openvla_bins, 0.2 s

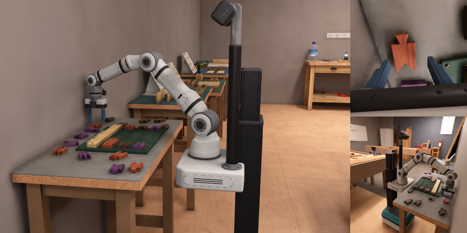R -432 22 2121, 0 98 21, 97 5 -25, 67. Base. Camera 505, 0 -98 -21

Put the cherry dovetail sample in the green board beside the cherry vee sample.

128 140 131 128 130 128 79 128 128 128
